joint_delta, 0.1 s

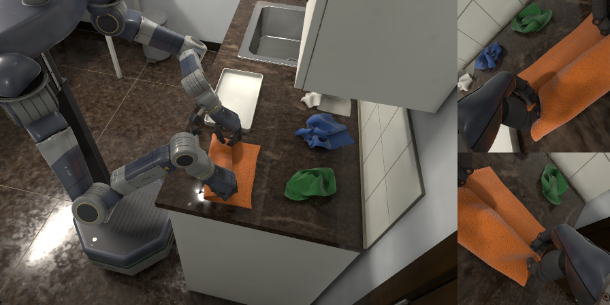R joints 32 42 -46 93 29 -90 8, 543 -169 935, -12 -3 -99, 96 26 -12, 5, tips 16 42 120, 23 61 124, 6 62 123, -10 40 61, -21 40 55. L joints 20 59 -75 94 29 -90 63, 515 29 935, -8 -1 -100, -100 -1 8, 6, tips 16 -41 120, 21 -60 123, 4 -64 124, -13 -64 122, -28 -66 109. Torso joints 604. Base. Camera 658 -655 1761, -11 61 -79, 97 23 3

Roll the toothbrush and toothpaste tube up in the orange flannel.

R503497500505499498499495t500504499i500496499m500496499r500500498l500500498 L500499500502499499501495t500497500i500503500m500502500r500503500l500503500 B500500500
